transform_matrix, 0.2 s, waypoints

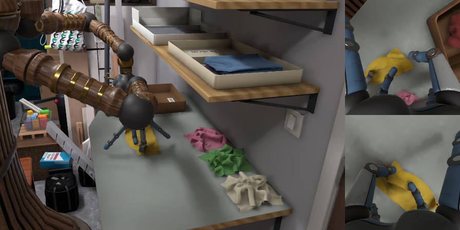R 525 6 827, 0 -1 -100, -19 98 -1, 53, tips 0 -37 179, 146 0 157, 0 36 179, -146 0 158. L 499 250 913, 0 -1 -100, -26 97 -1, 54, tips 0 36 179, 146 0 158, 0 -37 179, -146 0 157. Camera 379 -1275 1552, 21 89 -41, 98 -22 3
right matrix: -0.982 -0.191 -0.005 0.525 -0.191 0.982 -0.008 0.006 0.006 -0.007 -1.000 0.827; gripper: 0.053; thumb: 0.000 -0.037 0.179; index: 0.146 0.000 0.157; middle: 0.000 0.036 0.179; ring: -0.146 0.000 0.158
left matrix: -0.967 -0.257 0.000 0.499 -0.257 0.967 -0.006 0.250 0.001 -0.006 -1.000 0.913; gripper: 0.054; thumb: 0.000 0.036 0.179; index: 0.146 0.000 0.158; middle: 0.000 -0.037 0.179; ring: -0.146 0.000 0.157

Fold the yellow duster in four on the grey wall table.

right matrix: -0.982 -0.189 -0.004 0.525 -0.189 0.982 -0.007 0.006 0.006 -0.006 -1.000 0.816; gripper: 0.054; thumb: 0.000 -0.036 0.179; index: 0.146 0.000 0.158
left matrix: -0.967 -0.257 0.000 0.499 -0.257 0.966 -0.006 0.250 0.001 -0.006 -1.000 0.913; thumb: 0.000 0.037 0.179
